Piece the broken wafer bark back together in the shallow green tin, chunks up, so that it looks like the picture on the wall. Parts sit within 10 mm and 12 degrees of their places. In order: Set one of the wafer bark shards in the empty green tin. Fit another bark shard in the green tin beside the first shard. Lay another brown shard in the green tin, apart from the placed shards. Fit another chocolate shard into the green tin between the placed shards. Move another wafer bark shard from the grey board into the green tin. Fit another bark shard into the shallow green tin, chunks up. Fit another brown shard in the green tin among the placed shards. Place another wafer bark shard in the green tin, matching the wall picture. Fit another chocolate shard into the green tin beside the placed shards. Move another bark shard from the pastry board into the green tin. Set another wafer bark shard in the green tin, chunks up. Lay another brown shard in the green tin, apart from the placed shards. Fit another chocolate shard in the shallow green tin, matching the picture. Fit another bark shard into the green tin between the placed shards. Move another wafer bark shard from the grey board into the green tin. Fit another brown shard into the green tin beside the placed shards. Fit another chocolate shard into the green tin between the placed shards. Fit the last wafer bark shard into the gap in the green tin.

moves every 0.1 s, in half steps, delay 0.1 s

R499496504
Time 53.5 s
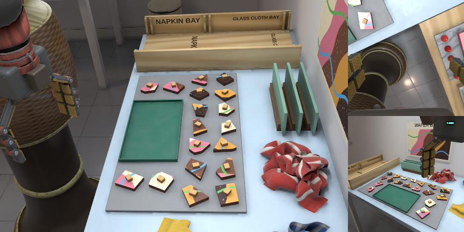C540 R428627393500600501453501412132e393479454

R502496513
R507496525498498499500
R515496547497494500500
R525494572499492502500
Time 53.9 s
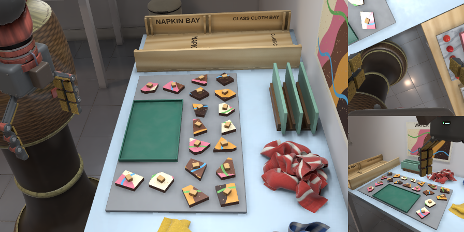C540 R429627398500600500455500411132e393478457

R535494594500490500500
R539494608501488498500
R539496616501486498500
R541494618501486498500
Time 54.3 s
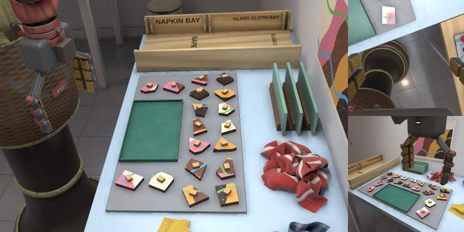C540 R436626415500600499461499408132e395475465

R542496619501486498500
R542496619503486500500
R541496618503486500500
R542494616503486500500
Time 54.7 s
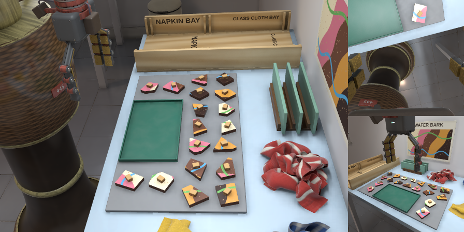C540 R444626439499600499470499405132e396472477

R542494616503486497500
R541496618504486498500
R541496618504486498500
R541496618503486500500
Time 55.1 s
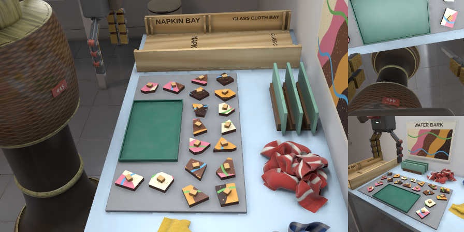C540 R454625466499600499481499402132e399470490

R539496608504486498500
R534494595504488498500
R526494573504492498500
R518496553504494498500
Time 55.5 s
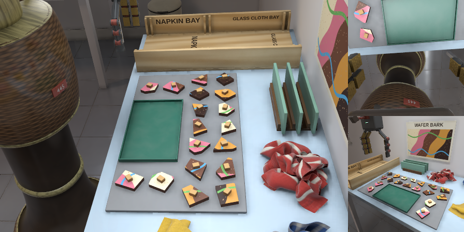C540 R460625484499600499488498401132e401470496

R509498532
R504498514501498498500
R500496503
hold
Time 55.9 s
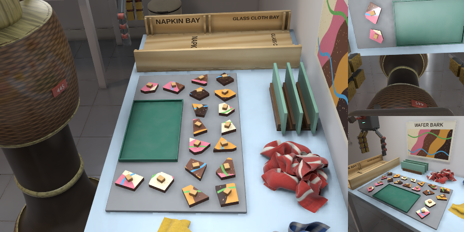C540 R462625490500600499491499400132e402471499

hold
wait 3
R496496499
R496494499
hold
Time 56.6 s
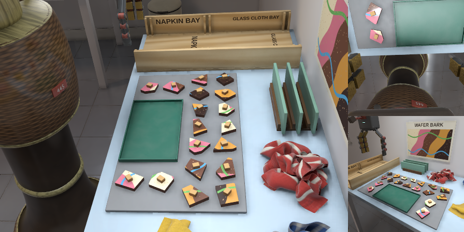C540 R463625490500600499491499400132e402471499

R496496499
hold
hold
R504496498
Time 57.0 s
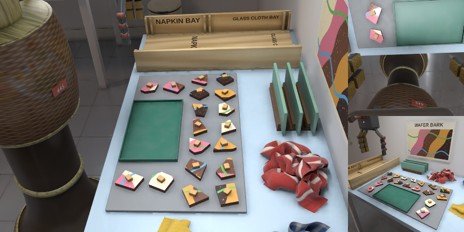C540 R462624490500600499491499400132e401470499

R518496497
R539494494
R560494491
R580494490502500501500
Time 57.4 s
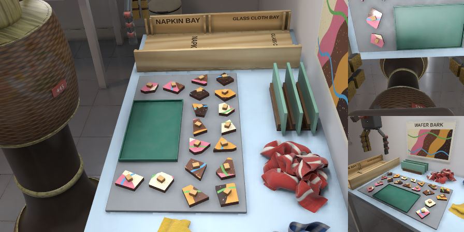C540 R468624489500600499491499400132e404471499

R594494489
R601492487
R601490487
R594490489500500497500
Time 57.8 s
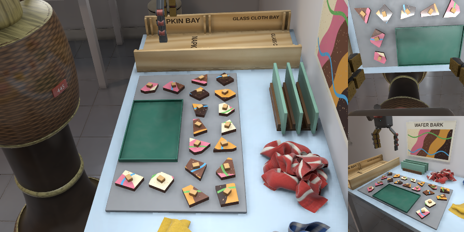C540 R488623487499600500491500400132e416476497

R583490490
R562494493
R544494496
R524496497
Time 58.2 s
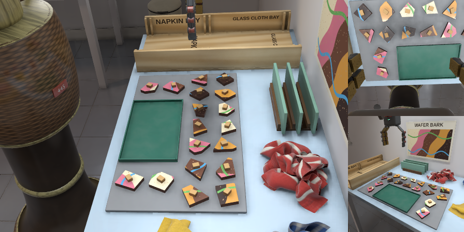C540 R504622486499600500491500400132e427481496

R511494496
hold
R498496499
hold
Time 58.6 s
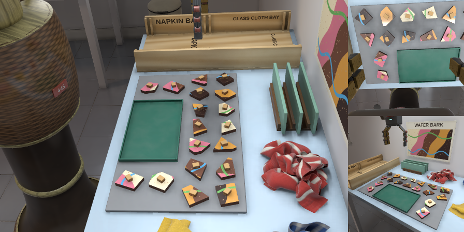C540 R507622485500600500491500400132e429483495

hold
R498498499500502500460
R500506494500510500460
R504518490500522500460
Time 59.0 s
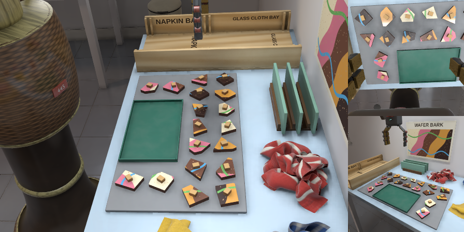C540 R507623485500600500488500401132e430483495

R509540481500540500500
R512556474501558498500
R516574466501574498460
R519580463500584497460
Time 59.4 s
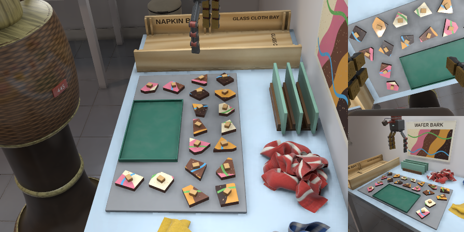C540 R510632481499600501458500409121e435488493

R520584462498588499460
R520584462498588499460
R520584462498588499460
R520586462500588497460
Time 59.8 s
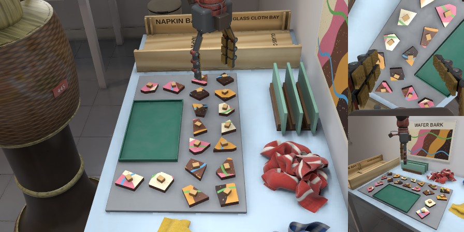C540 R516652473499600500409499458080e448504486

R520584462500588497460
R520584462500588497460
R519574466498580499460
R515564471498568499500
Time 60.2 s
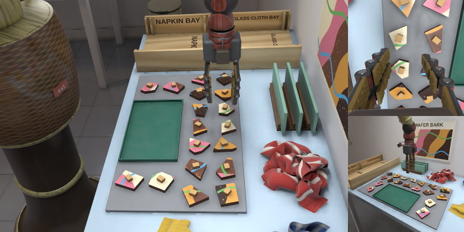C540 R520670465499600501401499517044e456518481

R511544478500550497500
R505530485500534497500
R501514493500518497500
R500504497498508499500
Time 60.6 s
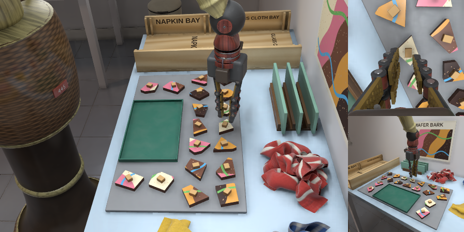C540 R522677462499600501409499542022e459524478

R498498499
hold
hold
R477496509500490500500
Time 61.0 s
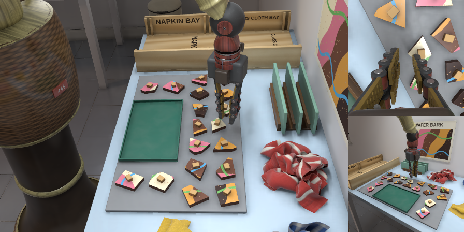C540 R523678462500600500410500544022e459525478

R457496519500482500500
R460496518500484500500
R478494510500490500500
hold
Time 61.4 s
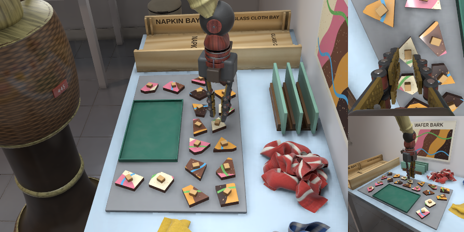C540 R516677465500600500407500535022e457522480

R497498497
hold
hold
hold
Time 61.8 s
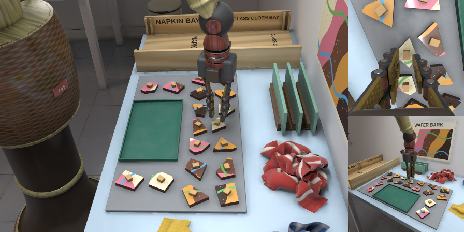C540 R516678465499600500406500534022e457522480

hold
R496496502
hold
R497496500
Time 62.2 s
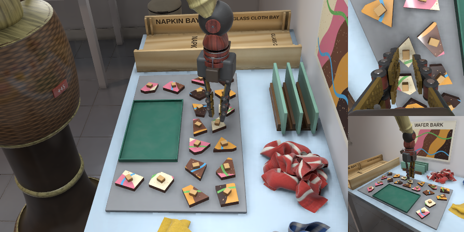C540 R516677465499600500406500534022e457522480

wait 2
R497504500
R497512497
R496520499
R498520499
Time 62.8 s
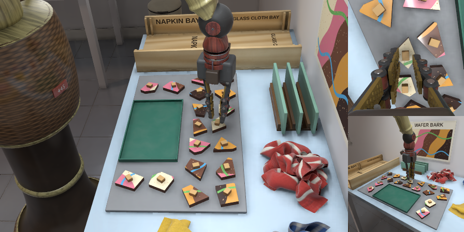C540 R516680465499600500406499534022e458524479

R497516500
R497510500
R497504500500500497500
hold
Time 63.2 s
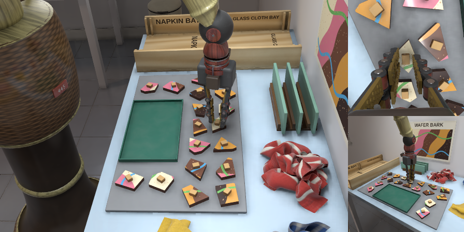C540 R516683465499600500406499534022e459526479

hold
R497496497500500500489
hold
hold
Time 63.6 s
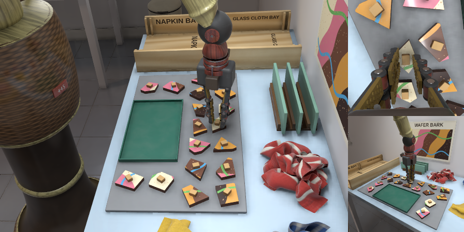C540 R516683465500600500406500534022e459526479

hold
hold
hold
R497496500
